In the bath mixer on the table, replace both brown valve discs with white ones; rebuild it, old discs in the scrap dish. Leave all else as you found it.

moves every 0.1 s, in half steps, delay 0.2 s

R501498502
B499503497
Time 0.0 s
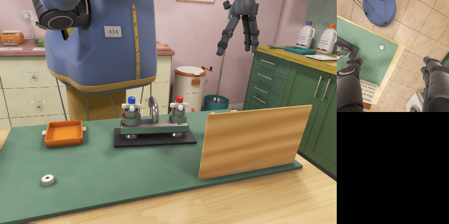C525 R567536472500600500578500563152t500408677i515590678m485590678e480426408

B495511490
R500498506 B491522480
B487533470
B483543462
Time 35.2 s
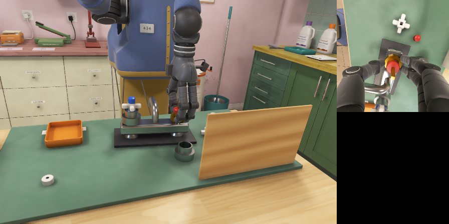C525 R515579418500600500538500407037t500469676i515528677m485528678e414456432

R503498503500404500500m500485496e508476510
R501498502500400500500
R501498502500400500500e508476510
R503498503499400498500
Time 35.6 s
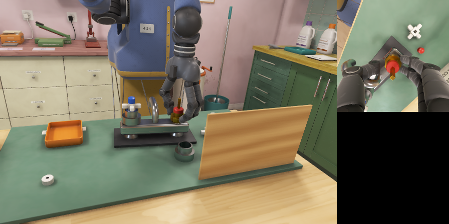C525 R515579417500600500580500441036t500469676i515528678m485528678e415452434

R503498503499400498500e510476511
R503498501500400500500
R503498503500400500500e515476512
R503498503500402500500
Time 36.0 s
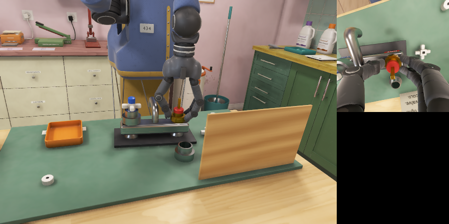C525 R515579417500600500598500519036t500469676i515527678m485528678e418445437

R503498503500402500500e513476512
R503498503500402500500
R503498503499400498500e514476514
R503498503499400498500
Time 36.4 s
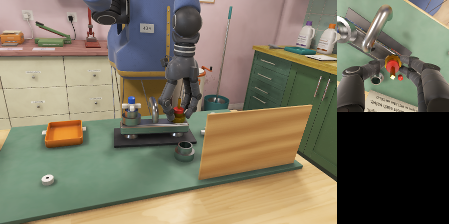C525 R515579417499600500561500579036t500469676i515527678m485528678e422439440

R503498503500398500500e519474517
R503498503500396500500
R503498503500396500500e521474518
R503498503500398500500
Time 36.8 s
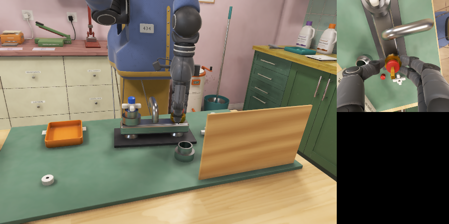C525 R515579417500600500490500600036t500469676i515527678m485528678e425433444

R503498503500396500500e525474516
R501498504502418499500
R501498504502460499500
R501498504500490500500
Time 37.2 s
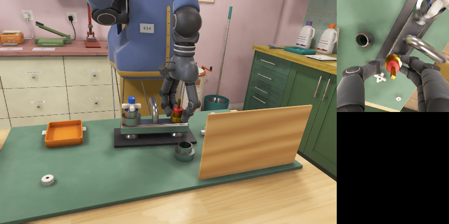C525 R515579417500600500432500573036t500469676i515527678m485528678e429428448

hold
hold
R503500503500504500500t500510497i500493498m500492498
R501500504500506500500t500501500i500499500m500499500e488520485
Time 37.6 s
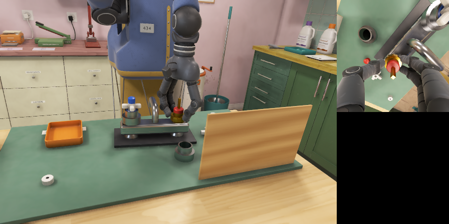C525 R515579417500600500425500566036t500469676i515527678m485528678e430427449

R501498504500508500500t500498500i500501500m500501500e482528481
R503498503500508500500t500498500i500503500m500503500e482530481
R503500503500510500500t500497500i500504500m500504500e484528480
R503498503500520500500t500495500i500507500m500507500e478536476
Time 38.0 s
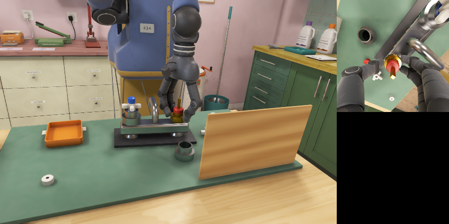C525 R515579417500600500428500570041t500466676i515529678m485530678e427430446

R501498504500550500500t500495500i500506500m500505500e472546470
R501498502500580500500t500498500
R501498502500596500500
R501498504500598500500e487534481
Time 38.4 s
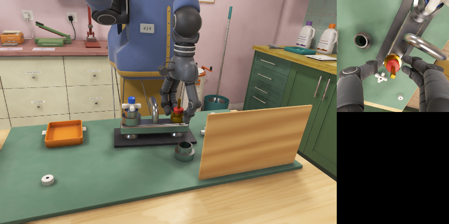C525 R515579418500600500449500586052t500462676i515536678m485536678e423436443

R503498503500598500500
R503498503501598502500e490530484
R501498502501598502500
R501498502500598500500e488530485
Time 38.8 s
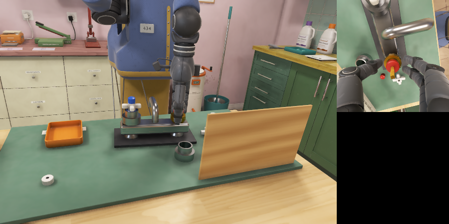C525 R515579418501600500518500598052t500462676i515537678m485536678e419443439

R501498502500598500500
R501496504498600501500
R501498504498600501500e493530486
R503498503500598500500
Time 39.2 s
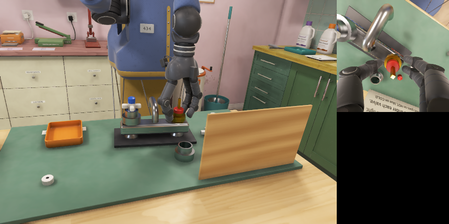C525 R515579417500600500579500561052t500462676i515537678m485536678e416448436

R503498501500596500500e491526488
R501498502500594500500e499510496
R501496502500592500500
R501496504500594500500e495520491
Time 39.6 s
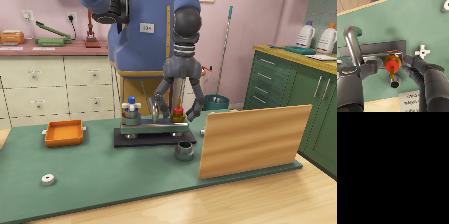C525 R515579417500600500600500494052t500462676i515537678m485536678e414454433

R501498502500596500500t500504500i500496500m500495500
R503500501500598500500i500495500m500494500e494526489
R501500502500596500500t500504500i500495500
R501496504500568500500t500504500i500495500m500494500
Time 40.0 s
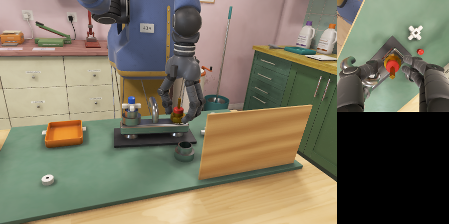C525 R515579417500600500572500431048t500464676i515535678m485534678e413457432

R501498504500534500500t500499500i500495500m500494500
Ri500495500m500499500
R503498503498494501500t500501500i500499500m500498499
R501498504500458500500t500509499i500496499m500493498e506488504
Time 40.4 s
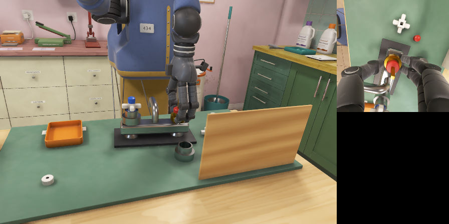C525 R515579417500600500538500407042t500465676i515529678m485529679e412461431

R501496504500424500500t500516496i500490497m500488496
R501496504500406500500t500520494i500485495m500484495
R501498502500402500500m500484495e510480509
R501496502500402500500t500519494i500485495m500483495
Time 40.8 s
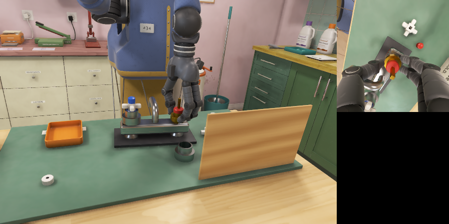C525 R515579417500600500575500434038t500468676i515528678m485528678e413458432

R503496503500402500500i500485496e510476509
R501496502500402500500
R501496502500402500500e510476509
R501498502500402500500
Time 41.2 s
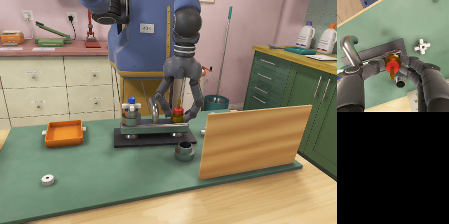C525 R515579417500600500600500492037t500468676i515527678m485527678e415453434

R503496501500402500500e510476511
R501496502499402498500
R501498502499400498500e511476513
R501498502500398500500
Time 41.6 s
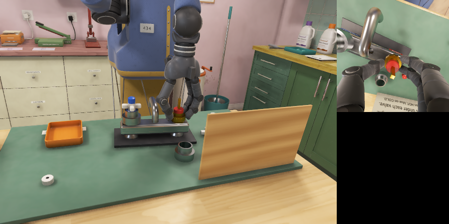C525 R515579417500600500580500560037t500468676i515527678m485527678e417447436

R503496503500398500500e517474513
R503496501500398500500
R503498501500398500500e516476513
R503498501500396500500
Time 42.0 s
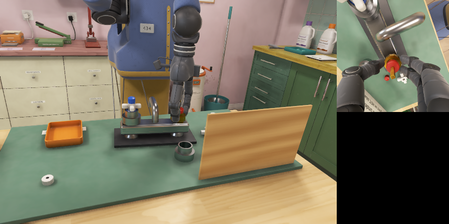C525 R515579417500600500518500598037t500468676i515527678m485527678e420441439

R503496503500396500500e517472517
R503498503500398500500
R501498502500420500500
R501496502500460500500
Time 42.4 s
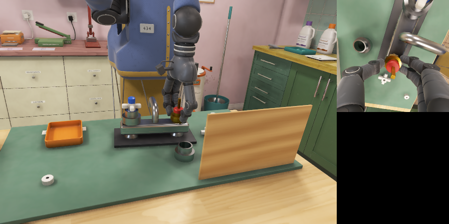C525 R515579417500600500446500584037t500468676i515527678m485527678e424435443

Re503498501
R503498503t500514496i500490497m500488497
Ri500489497
R503498503500502500500t500507498i500494498m500493498
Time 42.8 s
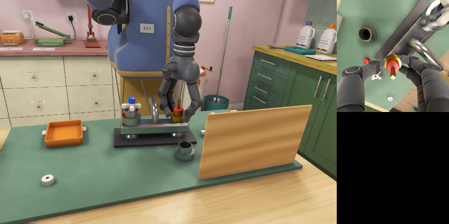C525 R515579417500600500425500566037t500468676i515527678m485527678e426432445

R503498503500504500500t500501500i500499500m500499500e489518487
R503498503500506500500t500499500i500501500m500501500e483526483
R503498503500508500500t500498500i500502500m500502500e483528483
R501498504500510500500t500496500i500503500m500503500e485528482
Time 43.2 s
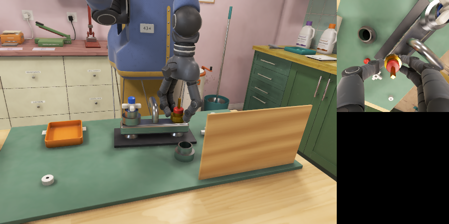C525 R515579417500600500427500568040t500467676i515529678m485529679e424434444

R501498504500512500500t500494500i500507500m500507500e485528482
R501498502500532500500t500497500i500507500e478544474
R501498502500564500500i500504500
R501498502500586500500t500501500
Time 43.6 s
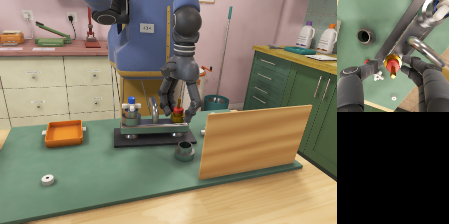C525 R515579418500600500436500577051t500461676i515535678m485535679e420440440

R501498504500594500500
R501498504500598500500e490532484
R501498502501598502500
R503498503501598502500
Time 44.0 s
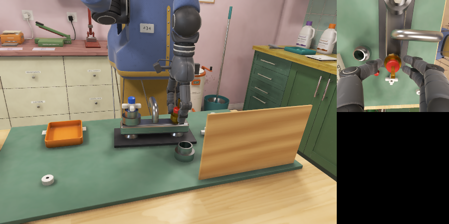C525 R515579417501600500489500599052t500462676i515536678m485537679e417446437

R503500503500600500500e491530486
R501498502498598501500
R501496502498596501500e495516493
R501496504500592500500e499510496
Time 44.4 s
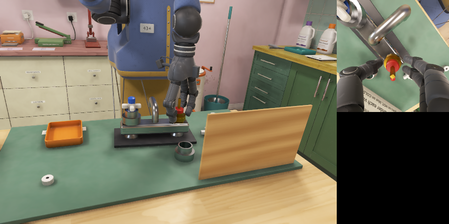C525 R515579417500600500559500581052t500462676i515536678m485537679e415452434

R501496504500592500500
R501498502500596500500e492524490
R503498501500598500500
R503498501500598500500
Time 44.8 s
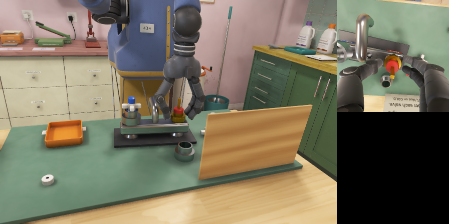C525 R515579417500600500599500516052t500462676i515536678m485537679e413456433

R501498504500598500500e494528489
R501498504500598500500
R501498504500598500500t500505500i500495499m500494499e495524491
R501498502500598500500i500495499
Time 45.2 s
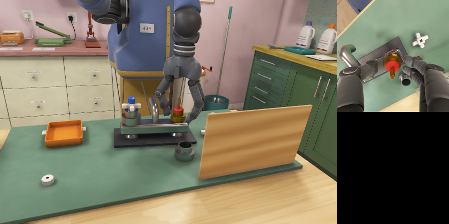C525 R515579418500600500584500447052t500462676i515536678m485537679e412461431

R503498501500586500500t500505500i500495500m500494500e498518494
R503498501500554500500t500499500i500496500m500495500e502502499
R503496503498522501500t500499500i500496500m500495500e506488504
R503496503498504501500i500496500m500495500e506482506
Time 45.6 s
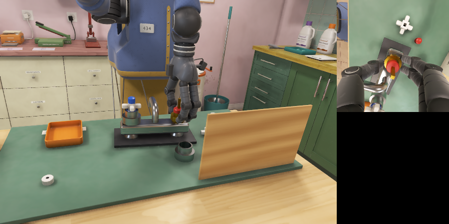C525 R515579417500600500541500409042t500466677i515531678m485530678e411463430

R501498504500482500500i500496500m500499500e505482507
R501496502500444500500t500503499i500499500m500498499
R501496504500414500500t500510498i500494499m500493498e505478509
R501498504500404500500t500517495i500489496m500487496
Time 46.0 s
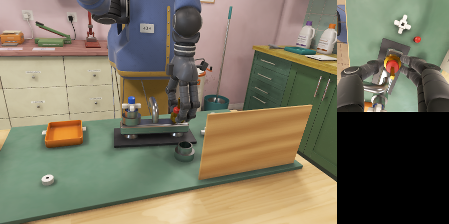C525 R515579417500600500548500412041t500465677i515528678m485528678e413460431

R501496504500402500500t500519494i500486495m500485495e508476510
R501496502500404500500t500520494i500485495m500484495
R501496502500408500500i500486496e503496501
R501496502500408500500
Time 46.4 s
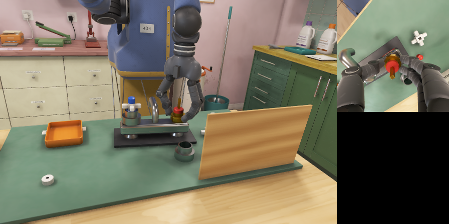C525 R515579417500600500593500464037t500468676i515527677m485527678e414455433

R501494502500406500500
R503494501500404500500e512478510
R503494501500402500500
R503494503498402501500
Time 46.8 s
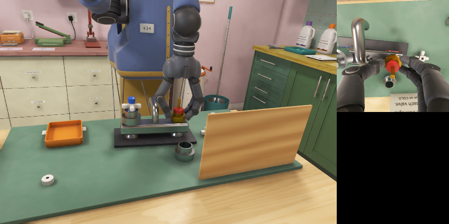C525 R515578417501600500595499531037t500468676i515527677m485527678e414452434

R503494501498402501500e515474512
R503494501500402500500
R503494503500400500500e516472513
R501494504500398500500
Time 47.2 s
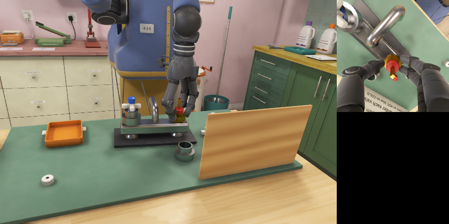C525 R515578417500600500551500586037t500468676i515527678m485527678e417447437

R503494503498398501500e516472515
R503492503498398501500
R503492503500398500500e516472515
R503492501500398500500e517470517
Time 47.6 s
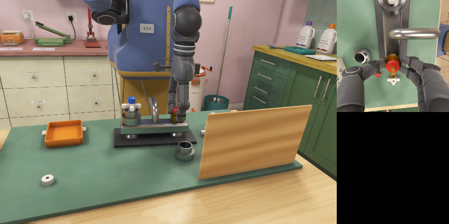C525 R515578417500600500479500598037t500468676i515527678m485527678e420440440

R501492504500424500500e513478512
R501492504500464500500e504492505
Re498500501
R503494503499500498500
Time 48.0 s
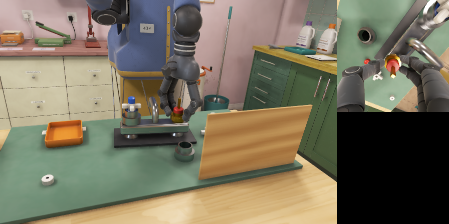C525 R515578417499600500426499567037t500468676i515527678m485527678e424434444

hold
R501498504500500500500
hold
hold
